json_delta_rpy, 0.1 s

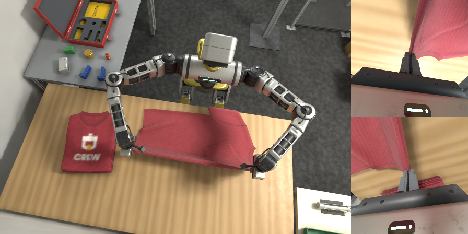R 495 -349 898, 1 0 -100, 100 0 1, 4. L 495 292 898, 2 0 -100, -100 0 -2, 4. Base. Camera 741 -79 2104, -36 -5 -93, -17 99 1

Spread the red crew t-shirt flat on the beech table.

{"right": {"position": {"x": 7.8, "y": 0.0, "z": -7.1}, "rotation": {"roll": 0.0, "pitch": 0.2, "yaw": 0.0}, "grip": 0.02}, "left": {"position": {"x": 8.1, "y": -0.1, "z": -7.2}, "rotation": {"roll": 0.0, "pitch": 0.2, "yaw": 0.0}, "grip": 0.02}}
